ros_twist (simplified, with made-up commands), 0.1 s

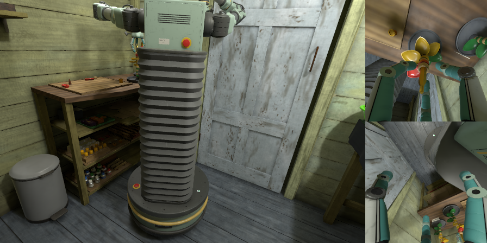R 239 -138 1171, 0 0 -100, 0 100 0, 142, tips 0 -82 147, 71 41 147, -71 41 147. L 520 323 1038, 0 1 -100, 92 39 0, 46, tips 0 31 147, 27 -16 147, -27 -16 146. Base. Camera -1017 -82 1117, 92 1 -39, 4 -100 6

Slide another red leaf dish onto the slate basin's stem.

right_twist: {linear: {x: 0.000, y: 0.000, z: 0.000}, angular: {x: 0.00, y: 0.00, z: 0.00}}
right_gripper: {position: 0.142}
right_thumb: {thumb_x: 0.000, thumb_y: 0.000, thumb_z: 0.000}
right_index: {index_x: 0.000, index_y: 0.000, index_z: 0.000}
right_middle: {middle_x: 0.000, middle_y: 0.000, middle_z: 0.000}
left_twist: {linear: {x: 0.001, y: 0.001, z: 0.190}, angular: {x: 0.00, y: 0.00, z: 0.00}}
left_gripper: {position: 0.046}
left_thumb: {thumb_x: 0.000, thumb_y: 0.000, thumb_z: 0.000}
left_index: {index_x: 0.000, index_y: 0.000, index_z: 0.000}
left_middle: {middle_x: 0.000, middle_y: 0.000, middle_z: 0.000}
cmd_vel: {linear: {x: 0.000, y: 0.000}, angular: {z: 0.00}}
